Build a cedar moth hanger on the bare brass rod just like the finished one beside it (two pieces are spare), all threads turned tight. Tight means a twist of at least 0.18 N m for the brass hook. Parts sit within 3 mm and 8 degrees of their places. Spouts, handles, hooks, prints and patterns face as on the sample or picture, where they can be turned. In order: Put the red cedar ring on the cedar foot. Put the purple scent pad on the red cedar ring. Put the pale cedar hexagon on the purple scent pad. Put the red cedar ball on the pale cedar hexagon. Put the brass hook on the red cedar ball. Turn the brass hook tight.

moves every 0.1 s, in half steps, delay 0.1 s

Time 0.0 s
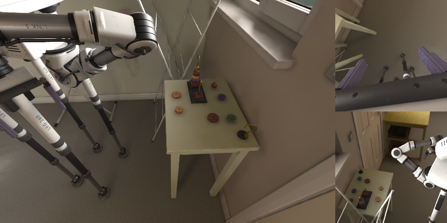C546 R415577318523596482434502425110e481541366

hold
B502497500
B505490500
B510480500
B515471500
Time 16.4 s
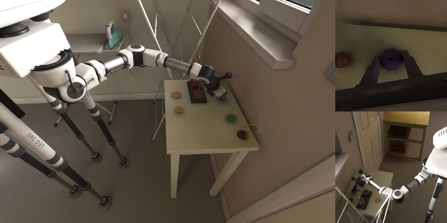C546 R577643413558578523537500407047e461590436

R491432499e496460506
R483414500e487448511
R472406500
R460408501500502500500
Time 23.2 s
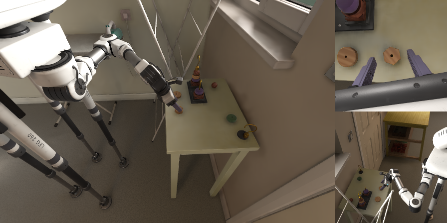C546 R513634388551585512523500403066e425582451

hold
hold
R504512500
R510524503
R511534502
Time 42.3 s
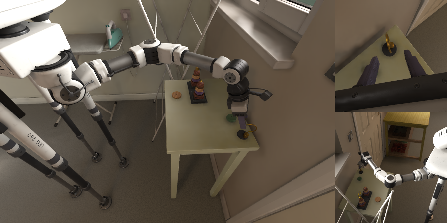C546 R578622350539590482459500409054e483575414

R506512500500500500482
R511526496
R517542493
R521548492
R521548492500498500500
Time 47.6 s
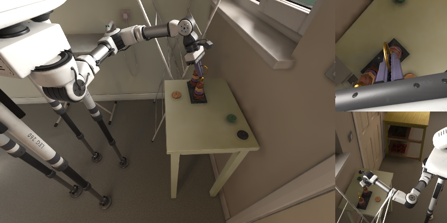C546 R542608414536591478449500414004e435575449

R500506500
R500506500
hold
hold
R500506500501500502540
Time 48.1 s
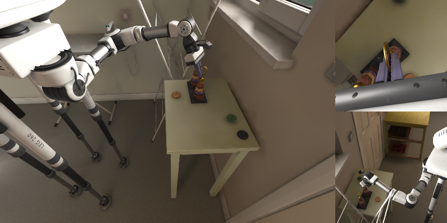C546 R542608414536591479449500414004e435576449

R500506500501500502540
R500506500501500502540
R500506500500500500540
R500506500501500502540
R500502500500500500540
R500500500500500500529
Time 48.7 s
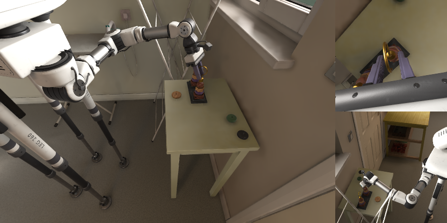C546 R542609414536591479449500414036e435576449

R500500500
hold
hold
R500498500504500505500
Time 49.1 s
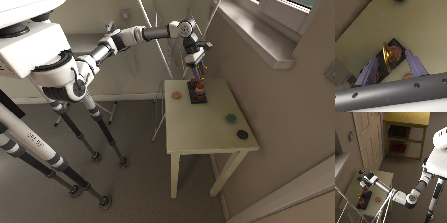C546 R542609414536591479449500414058e435576449

R502496499507500512500
R503496497512500521500
R504498499515500527500
R502500499518500530500
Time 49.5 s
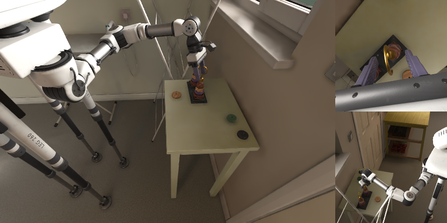C546 R542609414526595485449500414058e440572447

R500500500518500530500
R500500500517500528500
R502498499514500525500
R502498499509500518500
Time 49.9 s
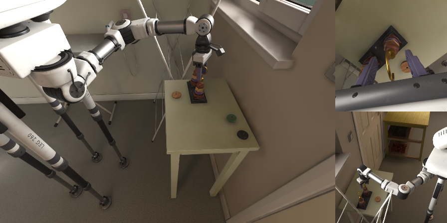C546 R543609414507600496449500414058e451564441

R502498499505500509500
R500500500
hold
hold
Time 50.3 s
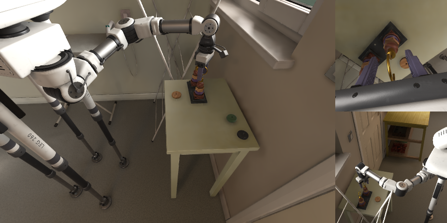C546 R543609414501600500449500414058e456561437

hold
R500500500500500500460
R500500500500500500460
R500500500500500500460
hold
R500500500500500500460
R500500500500500500460
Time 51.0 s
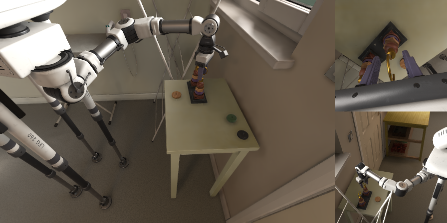C546 R543609414501600500449500414040e456562437

hold
hold
R500500500500506500500
R500500500500540500500
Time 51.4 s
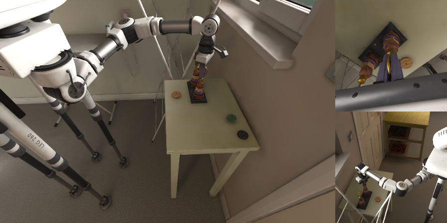C546 R543609414501600500449500414004e456562437

R500500500500576500500
R500502500500598500500
R500502500500602500500
R500502500500602500500
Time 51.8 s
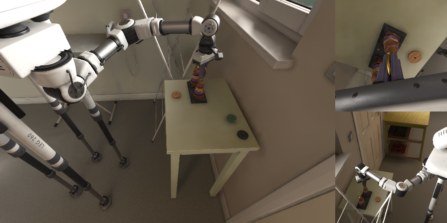C546 R543609414501600500416500445004e456563437

R500502500500600500500
R500502500500600500500
R500502500498602501500
R500502500500602500500
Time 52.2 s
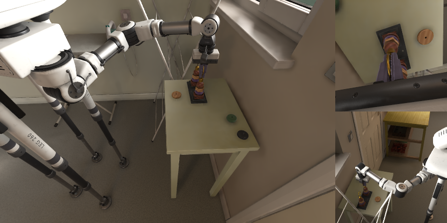C546 R543609414501600500401501514004e456565438

R499502498500602500500
R499502498500600500500
R500502500499600503500
R500502500499602503500
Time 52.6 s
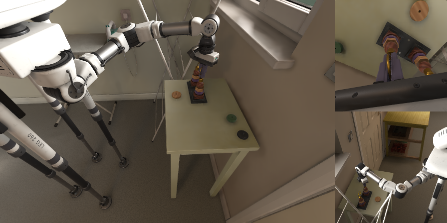C546 R543609414501600500429501570004e456567438

R500502500500598500500
R500502500500582500500
R500502500498560501500
R500502500500532500500
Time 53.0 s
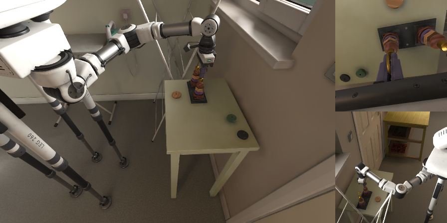C546 R543609414501600500497500600004e457568438

R500502500500512500500
hold
hold
R500502500500498500540
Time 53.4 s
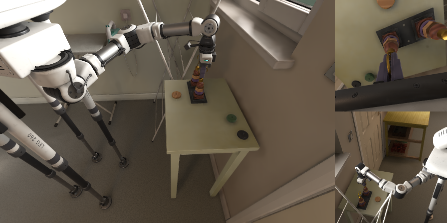C546 R543609414500600500512500599004e457568438

R500502500500498500540
R500502500500500500540
R500502500500500500540
R500500500500500500533
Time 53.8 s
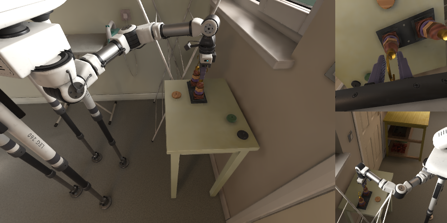C546 R543609414500600500512500599032e457568438

hold
hold
hold
hold
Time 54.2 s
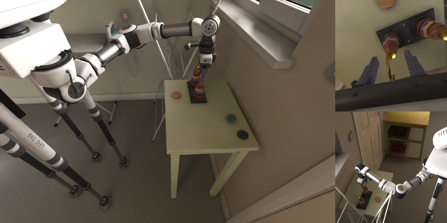C546 R543609414500600500511500599058e457568438

hold
R500500500500492500500
R500500500500454500500
R500500500500414500500
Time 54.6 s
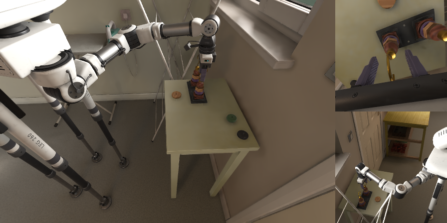C546 R543609414500600500510500600058e457568438

R498500501500390500500
R500500500500386500500
R500498500500386500500
R500500500500386500500e500498500
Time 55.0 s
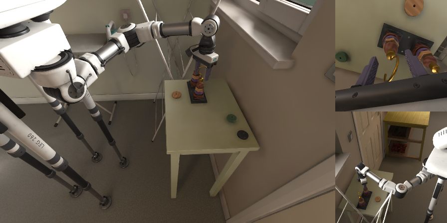C546 R543609414500600500435500576058e457567438

R500500500500386500500
R500500500500386500500
R500500500500386500500
R500500500500384500500
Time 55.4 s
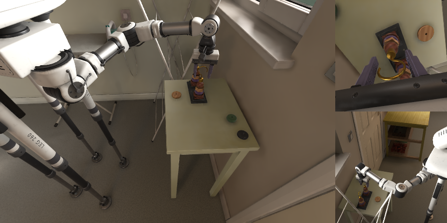C546 R543609414500600500400500505058e456566438

R500500500500384500500
R500498500500386500500
R500500500500386500500
R500500500500386500500
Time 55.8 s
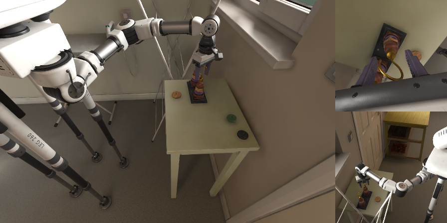C546 R543609414500600500422500438058e456563437

R500500500500386500500
R500500500500386500500
R500500500500386500500
R500498500502386499500
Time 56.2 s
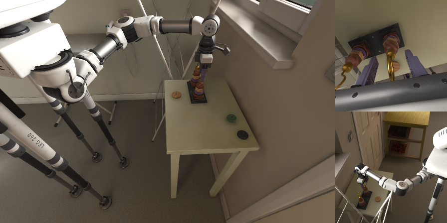C546 R543609414500600500502500400058e455560437

R500498500502386499500
R500500500500384500500e499490498
R500500500500384500500
R500500500500386500500
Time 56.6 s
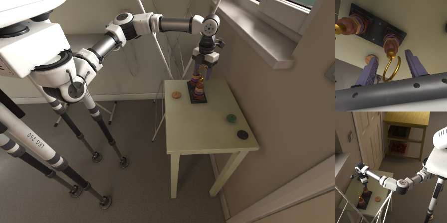C546 R543609414500600500574500433058e455557436

R500500500500386500500
R500500500500386500500
R500498500500386500500
R500500500500386500500
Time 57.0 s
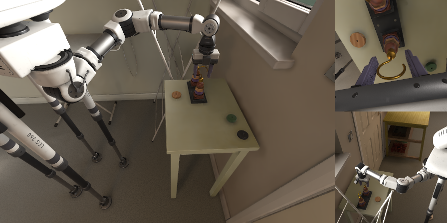C546 R543609414500600500600500498058e455553435

R500500500500386500500
R500500500500390500500
R500498500500408500500
R500500500500432500500
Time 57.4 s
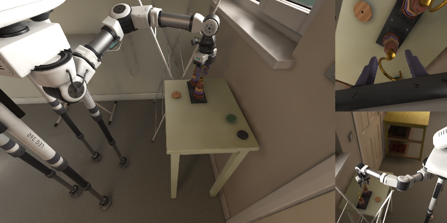C546 R543609414500600500564500577058e454548434

R500500500500464500500
R500500500500486500500
R500500500500498500500
hold
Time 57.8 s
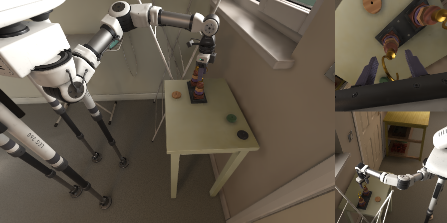C546 R543609414500600500544500590058e454546433

R500500500500502500460
R500500500500500500460
R500500500500500500460
hold
R500500500500500500460
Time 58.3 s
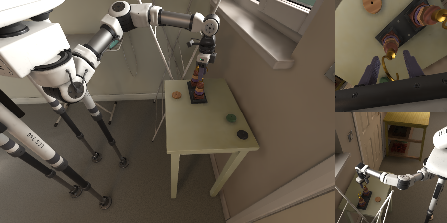C546 R543609414500600500545500590043e454546433

R500500500500500500465
hold
hold
hold
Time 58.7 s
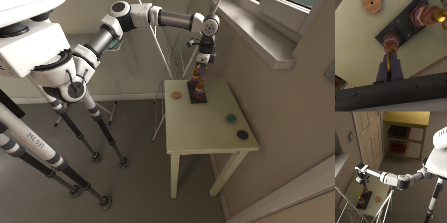C546 R543609414500600500545500590004e454546433

hold
R500500500500508500500
R500500500500546500500
R499502498500588500500
R499502498500610500500e502530512
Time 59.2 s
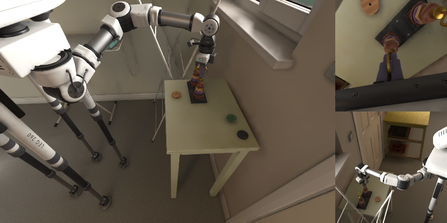C546 R543609414500600500555500583004e454547433

R499502498500614500500
R500502500498614501500
R500502500498614501500
R500502500498614501500
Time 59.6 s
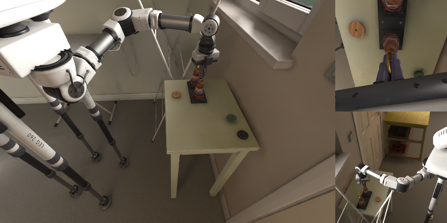C546 R543609414500600500598500519004e454552435

R499502498500614500500
R499502498500614500500
R499502498498614501500
R500502500498616501500
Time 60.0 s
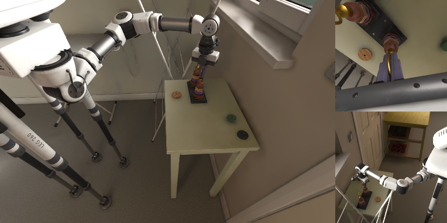C546 R543609414501600500586500450004e455556436

R500502500498616501500
R500502500500614500500
R499502498500614500500
R499502498500614500500
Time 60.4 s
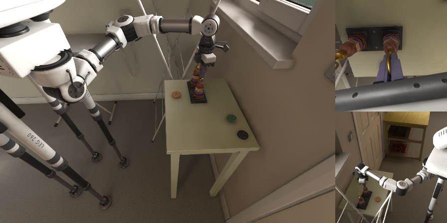C546 R543609414501600500512500401004e455560437

R500502500499614503500
R500502500499614503500
R500502500500616500500
R500502500500616500500
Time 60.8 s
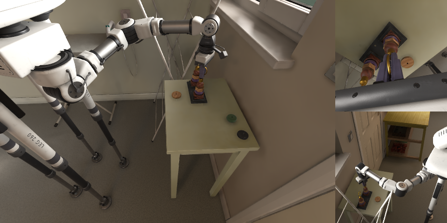C546 R543609414500600500444500417004e456562437

R500502500498614501500
R500502500500614500500
R500502500500614500500
R500502500500614500500
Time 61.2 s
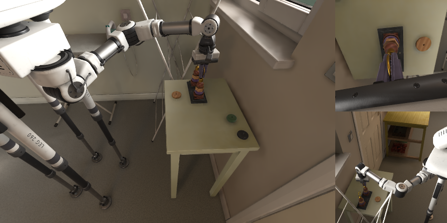C546 R543609414501600500400501494004e456565438

R500502500500614500500
R500502500500616500500
R500502500500616500500
R500502500500614500500
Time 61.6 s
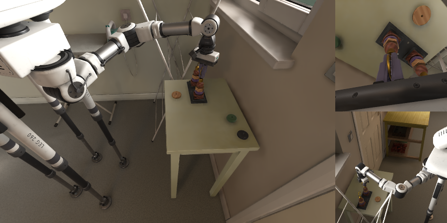C546 R543609414500600500428501569004e457567438

R500502500500610500500
R500502500500592500500
R502502499500568500500
R502502499500538500500
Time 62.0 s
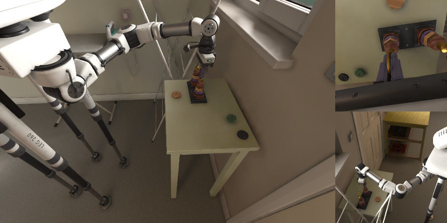C546 R543609414500600500488500599004e457568438

hold
hold
hold
R500502500498500501540
R500502500498500501540
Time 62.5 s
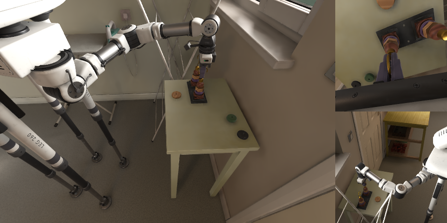C546 R543609414500600500512500599004e457568438

R499502498500500500540
R499502498500500500540
R500502500500500500540
R500500500500500500532
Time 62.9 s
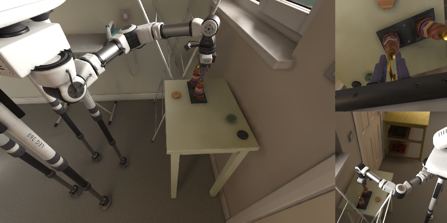C546 R543609414500600500512500599026e457568438

hold
hold
R501500502500474500500
R501498502500432500500
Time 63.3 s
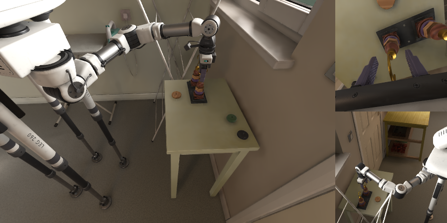C546 R543609414500600500512500599058e457568438

R500498500500398500500
R500500500500388500500e498500501
R500500500500386500500
R500500500500386500500
